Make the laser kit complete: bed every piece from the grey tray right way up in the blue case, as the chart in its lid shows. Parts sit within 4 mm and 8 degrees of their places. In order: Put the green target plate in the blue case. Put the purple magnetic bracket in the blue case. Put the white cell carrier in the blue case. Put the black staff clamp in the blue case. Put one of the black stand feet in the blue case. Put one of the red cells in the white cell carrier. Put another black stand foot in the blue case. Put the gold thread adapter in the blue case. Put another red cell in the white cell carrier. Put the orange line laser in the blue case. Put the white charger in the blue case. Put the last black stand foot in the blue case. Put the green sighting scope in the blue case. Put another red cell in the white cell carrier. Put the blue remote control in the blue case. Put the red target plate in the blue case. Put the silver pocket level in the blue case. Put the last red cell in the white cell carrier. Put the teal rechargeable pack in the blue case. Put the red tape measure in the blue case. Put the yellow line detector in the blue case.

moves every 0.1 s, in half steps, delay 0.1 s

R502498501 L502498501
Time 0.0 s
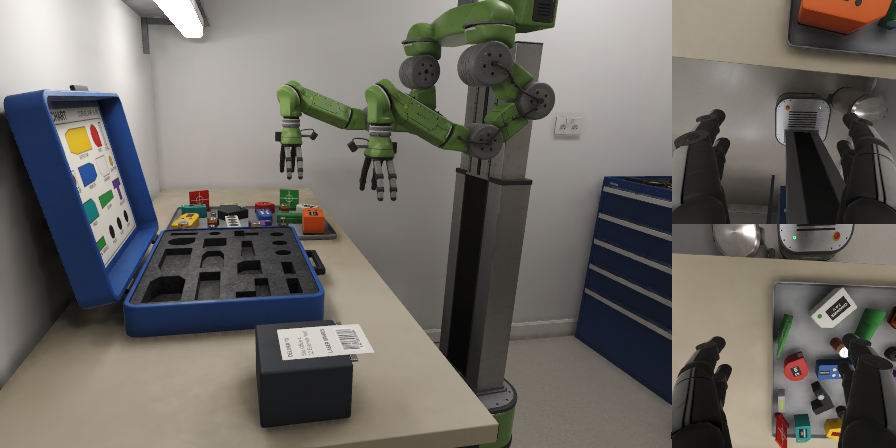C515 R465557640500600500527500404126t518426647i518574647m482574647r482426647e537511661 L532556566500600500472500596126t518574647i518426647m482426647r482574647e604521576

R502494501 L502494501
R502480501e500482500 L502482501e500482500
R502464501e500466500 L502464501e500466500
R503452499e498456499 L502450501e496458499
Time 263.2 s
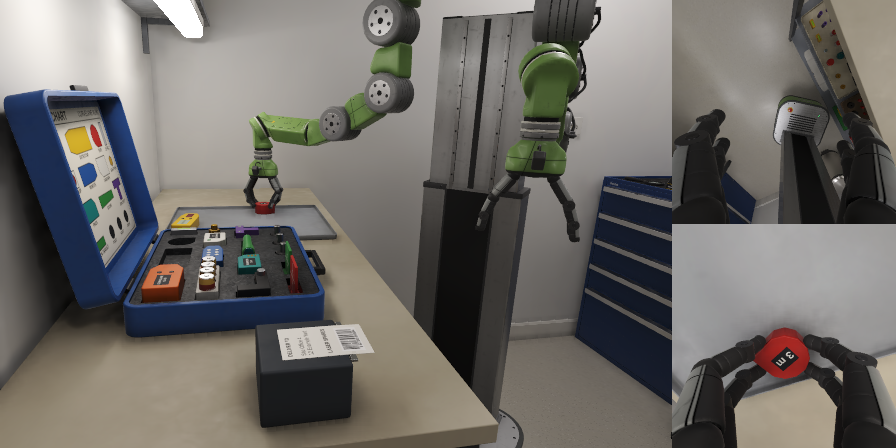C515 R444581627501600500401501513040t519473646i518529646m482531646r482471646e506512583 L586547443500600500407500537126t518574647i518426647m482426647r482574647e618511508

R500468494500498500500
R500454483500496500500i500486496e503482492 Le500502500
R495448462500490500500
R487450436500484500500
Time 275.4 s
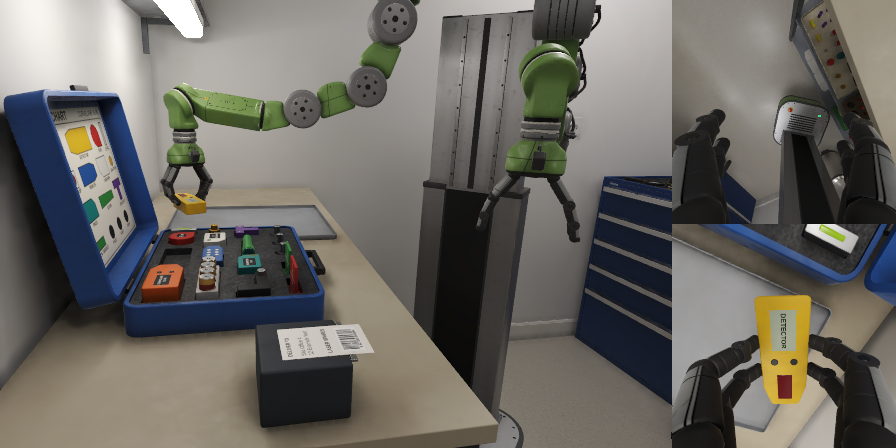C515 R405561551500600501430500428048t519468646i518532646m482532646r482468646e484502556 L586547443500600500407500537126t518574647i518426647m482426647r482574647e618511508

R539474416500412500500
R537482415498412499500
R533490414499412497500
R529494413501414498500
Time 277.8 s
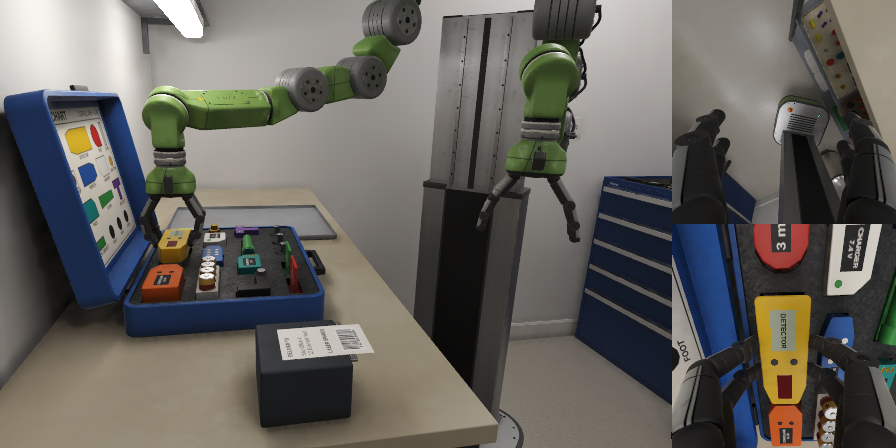C515 R421568476499600500598501522048t519468646i518532646m482532646r482468646e483492522 L586547443500600500407500537126t518574647i518426647m482426647r482574647e619511508

R503506503
R503504503500500500500
R502502501
hold
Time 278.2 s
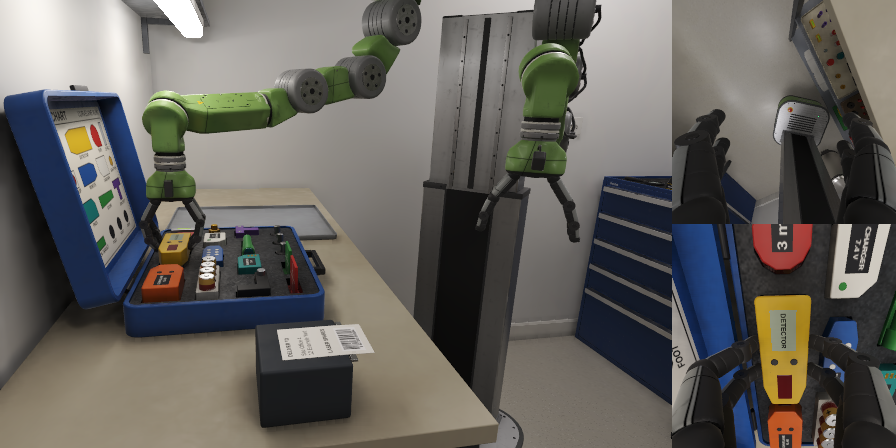C515 R421570477500600500598500522048t519468646i518532646m482532646r482468646e482492522 L586547443500600500407500537126t518574647i518426647m482426647r482574647e619511508

hold
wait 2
R504498501
R504502501
R504506501
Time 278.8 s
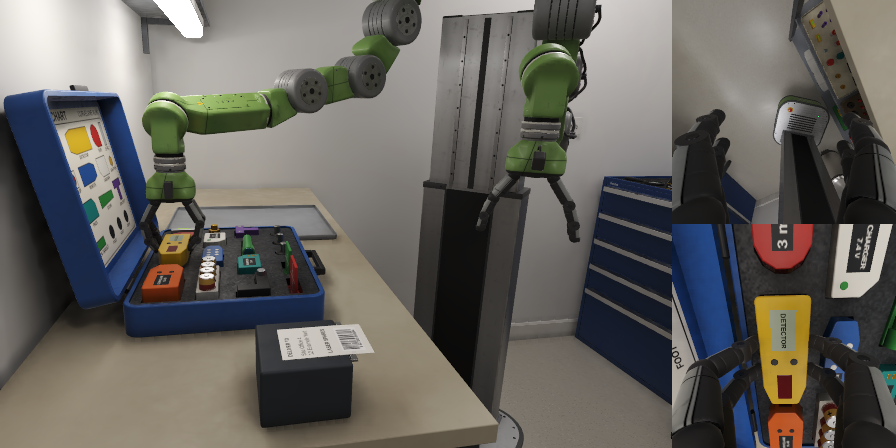C515 R421570476500600500598500522048t519468646i518532646m482532646r482468646e482492522 L586547443500600500407500537126t518574647i518426647m482426647r482574647e619511508

R502506501
R502506501
R502506501
R504508501
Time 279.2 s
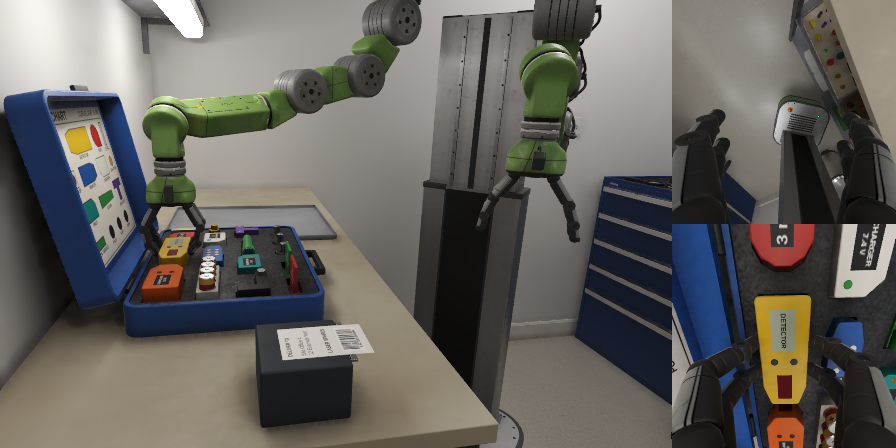C515 R421573476500600500598500522048t519468646i518532646m482532646r482468646e482492522 L586547443500600500407500537126t518574647i518426647m482426647r482574647e619511508

R504506501
R504506501
R502504501
R502500501
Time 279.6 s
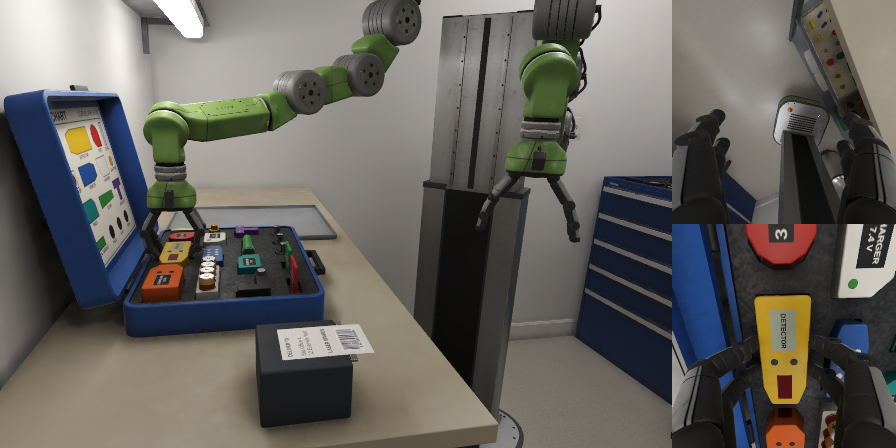C515 R421575476500600500598500522048t519468646i518532646m482532646r482468646e481493521 L586547443500600500407500537126t518574647i518426647m482426647r482574647e619511508

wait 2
R504502501t500510498i500485497m500484497r500516497
R504504501t500501500i500499500m500499500r500501500
R504502501t500499500i500501500m500501500r500499500
R503500503t500499500i500502500m500502500r500499500
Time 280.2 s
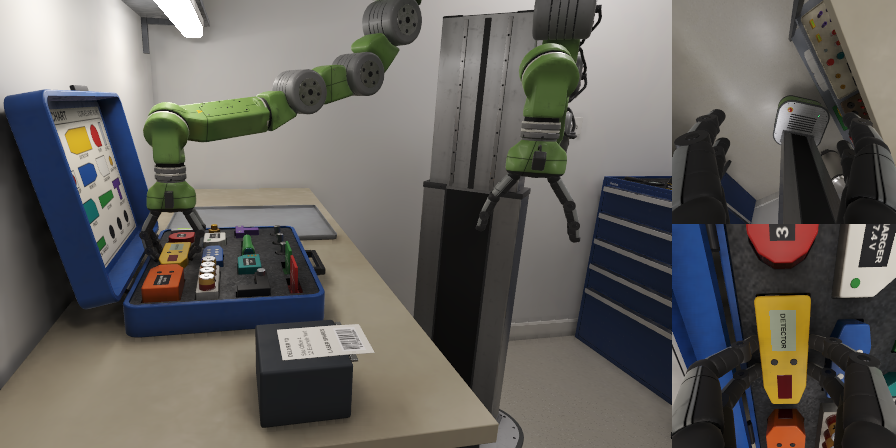C515 R421575476500600500598501522051t519467647i518533646m482533646r482467647e481492521 L586547443500600500407500537126t518574647i518426647m482426647r482574647e619511508

R503498503t500498500i500502500m500502500r500498500
R503496503t500498500i500502500m500502500r500498500
R504490501t500495500i500505500m500504500r500495500
R502484501t500497500i500503500r500495500
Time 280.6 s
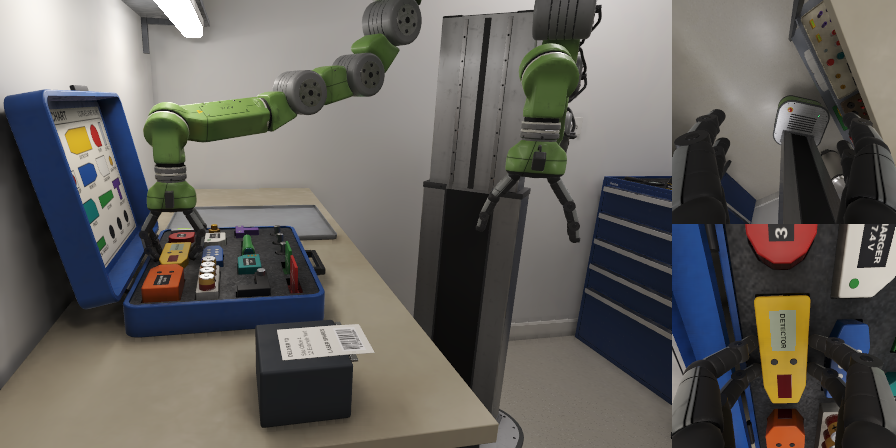C515 R421574476500600500598500522056t519464647i518536646m482536646r482464647e482493522 L586547443500600500407500537126t518574647i518426647m482426647r482574647e619511508

R502476501r500497500
R503474503
R504476501
R502482501
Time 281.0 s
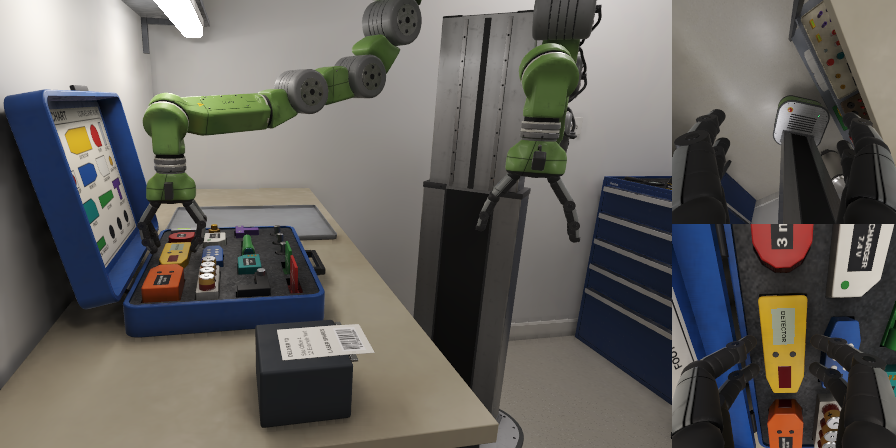C515 R421569476499600500598501522060t519462647i518538646m482538646r482461647e482492522 L586547443500600500407500537126t518574647i518426647m482426647r482574647e619511508

R502490501
hold
hold
R504488501t500497500i500503500m500503500r500498500
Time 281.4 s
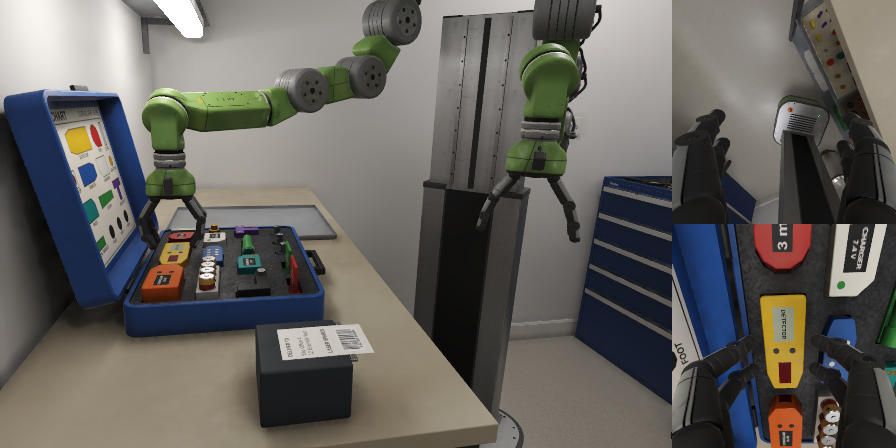C515 R421568476500600500598500522060t519462647i518538646m482538646r482461647e482492522 L586547443500600500407500537126t518574647i518426647m482426647r482574647e619511508

R503476503t500491500i500509500m500508500r500492500
R505460508t500486500i500514500m500513500r500487500
R508446513t500483500i500517500m500517500r500483500
R515438524t499483500i500518500m500519500r500482500
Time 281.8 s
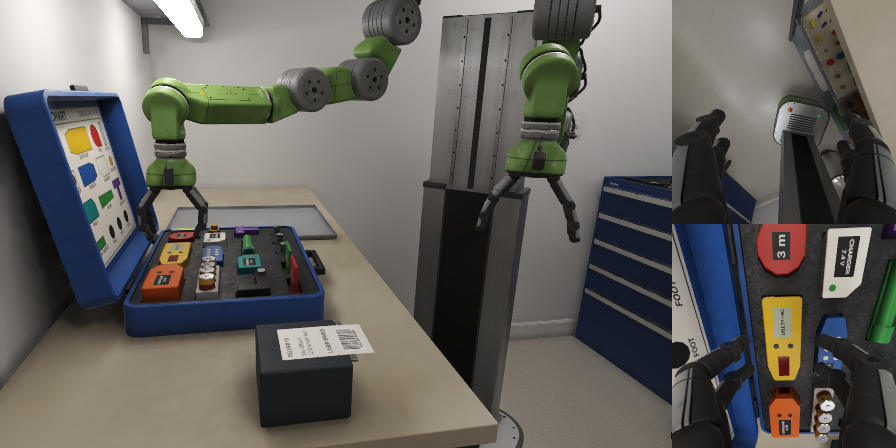C515 R422560477499600499598501522086t519449647i518550646m482550647r482450647e484491524 L586547443500600500407500537126t518574647i518426647m482426647r482574647e619511508

R523432538t499483500i500519500m500519500r500481500
R529434551t500483500i500518500m500518500r500482500
R531440556t500489500
R530448553t500494500
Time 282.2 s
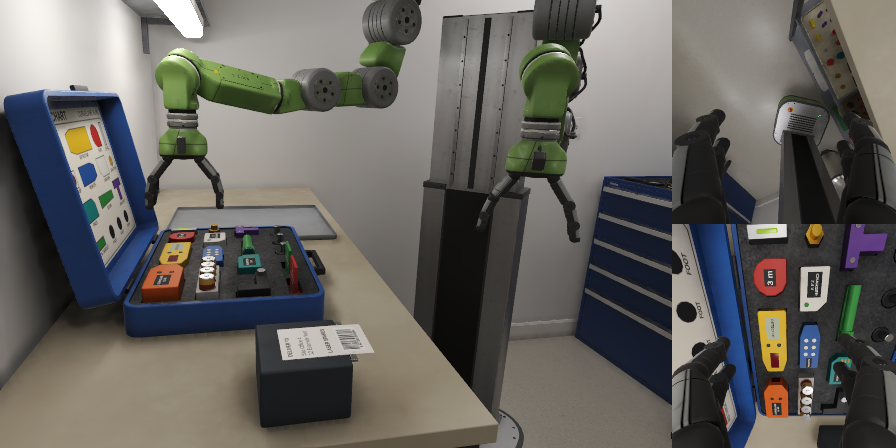C515 R427546487499600499598502522126t518427647i518573646m482573647r482427647e491491532 L586547443500600500407500537126t518574647i518426647m482426647r482574647e619511508

R524458547
R518470532
R512482519
R507492511
